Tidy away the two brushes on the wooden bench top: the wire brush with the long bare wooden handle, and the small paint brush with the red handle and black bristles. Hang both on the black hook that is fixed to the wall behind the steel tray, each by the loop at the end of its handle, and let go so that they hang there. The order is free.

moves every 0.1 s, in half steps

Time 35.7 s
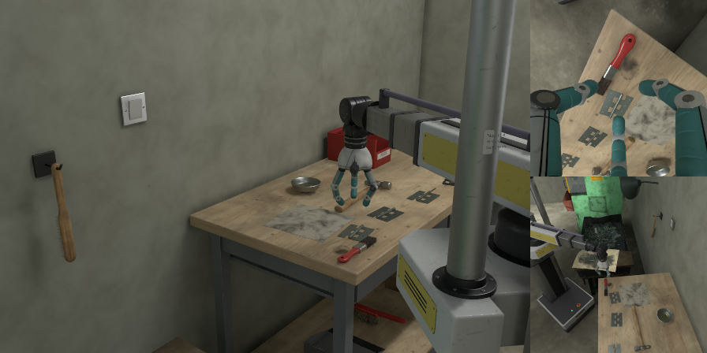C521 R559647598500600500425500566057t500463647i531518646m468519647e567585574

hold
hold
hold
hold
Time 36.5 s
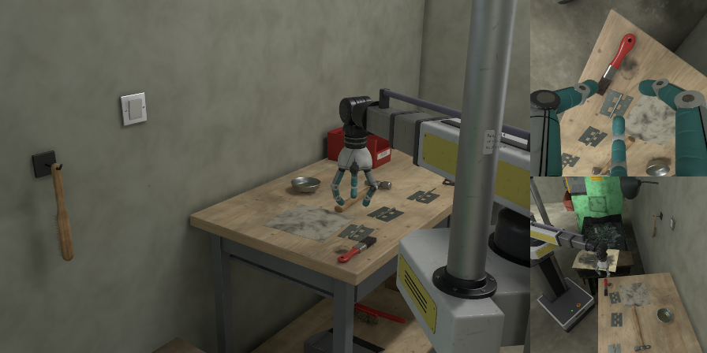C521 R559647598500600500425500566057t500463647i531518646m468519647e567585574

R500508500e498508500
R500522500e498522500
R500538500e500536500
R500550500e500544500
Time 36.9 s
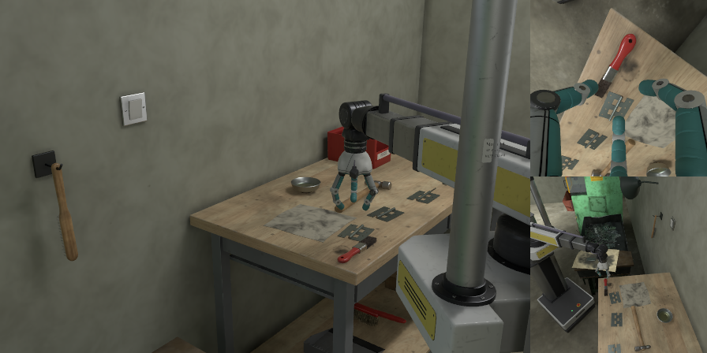C521 R559651598500600500425500566057t500463647i531518646m468519647e567589574

R500560500e500546500
R500560500e500546500
R500560500e500546500
R500558500e500546500
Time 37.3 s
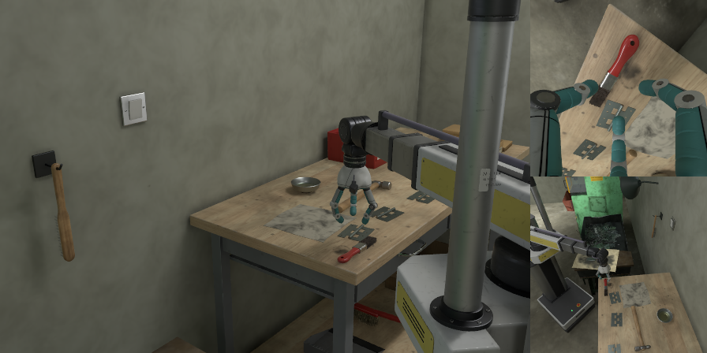C521 R559661598500600500425500566057t500463647i531518646m468519647e567600574

R500558500e500546500
R500558500e500546500
R500558500e500546500
R500558500e500546500
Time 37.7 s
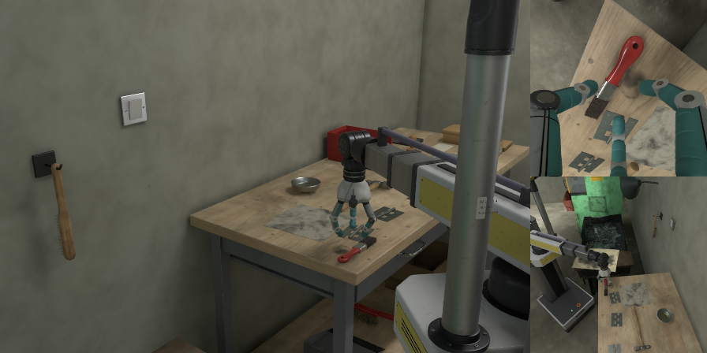C521 R559671598500600500425500566057t500463647i531518646m468519647e567610574

R500554500e500546500
R500544500e500544500
R500526500e500526500
hold
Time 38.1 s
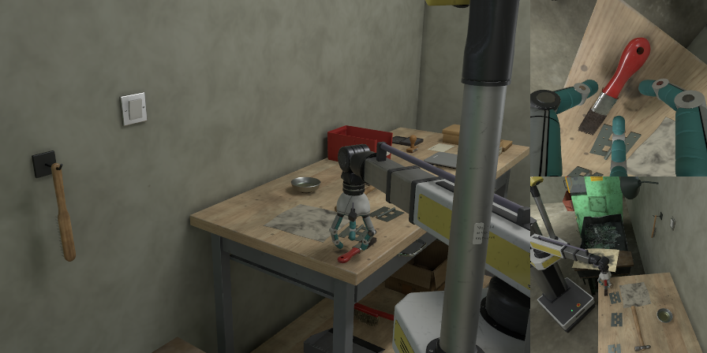C521 R559680598500600500425500566057t500463647i531518646m468519647e567618574

hold
hold
hold
hold
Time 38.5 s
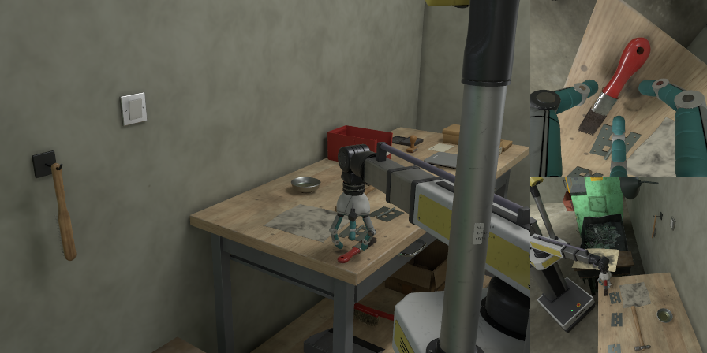C521 R559679598500600500425500566057t500463647i531518646m468519647e567618574

hold
hold
hold
hold
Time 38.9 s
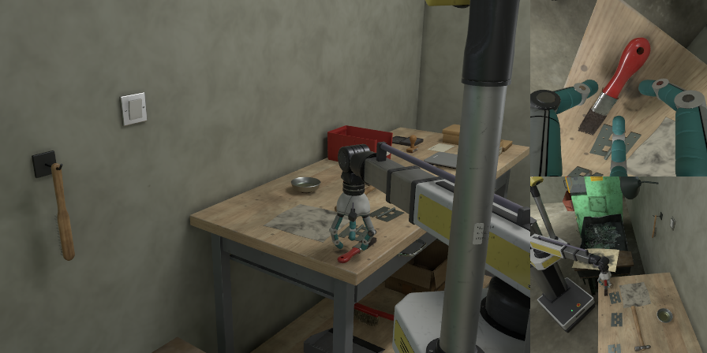C521 R559679598500600500425500566057t500463647i531518646m468519647e567618574

hold
R500502500
hold
R500504500
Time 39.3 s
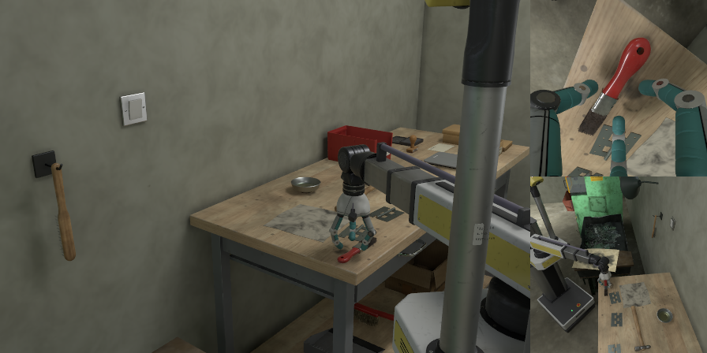C521 R559680598500600500425500566057t500463647i531518646m468519647e567618574

R500506500
R500508500
R500508500
R500508500
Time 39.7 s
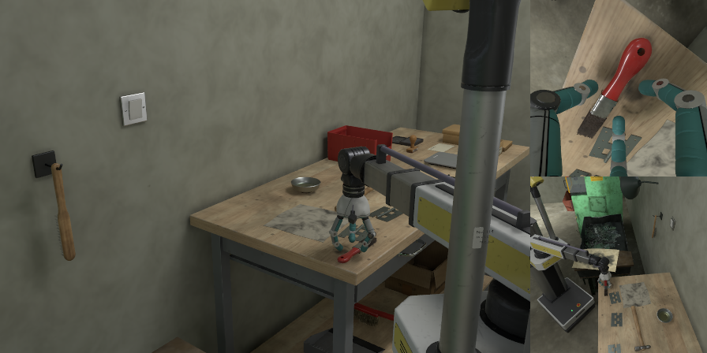C521 R559681598500600500425500566057t500463647i531518646m468519647e567620574

R500510500
R500510500
R500510500
R500510500
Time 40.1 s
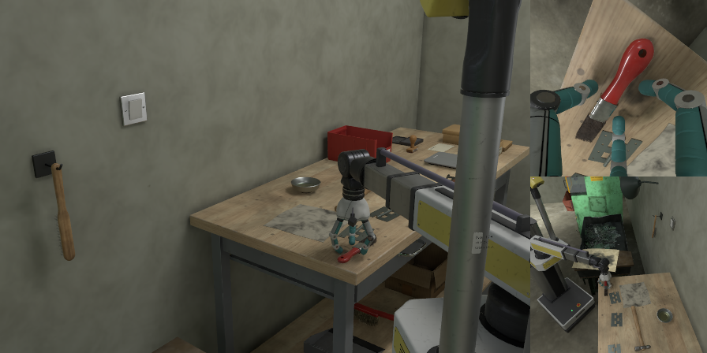C521 R559683598500600500425500566057t500463647i531518646m468519647e567622574

R500510500
R500508500
R500506500
R502506500
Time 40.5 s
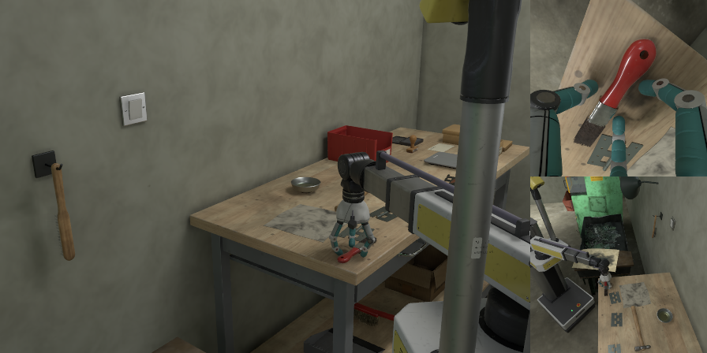C521 R559685598500600500425500566057t500463647i531518646m468519646e567623574

R500500500
hold
Ri501499501
hold
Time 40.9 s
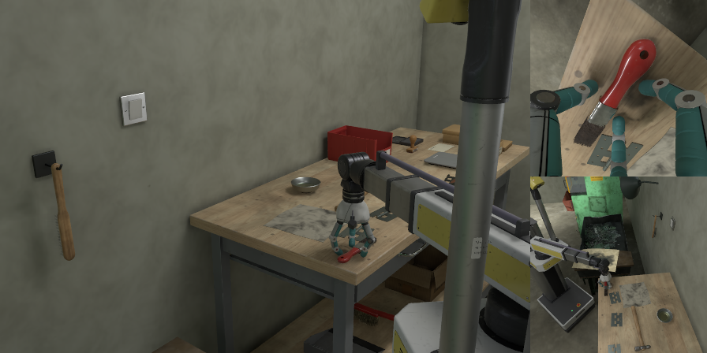C521 R559685598500600500425500566057t500463647i531518646m468519646e566623574

Ri501500501
Rt500502500i499499501m502499501
Rt500505500i496498500m504498500
Rt500505500m504497500
Rt500505500i496498500m505497500
